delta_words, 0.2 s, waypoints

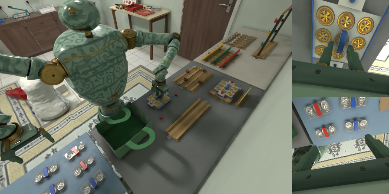R -480 525 220, 0 100 0, -73 0 -69, 110. L 60 708 671, 0 100 0, -68 0 73, 32. Base. Camera 741, -4 73 68, 100 6 0

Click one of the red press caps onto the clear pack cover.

R right 0 L right 11 up 15 away 3 B500500500
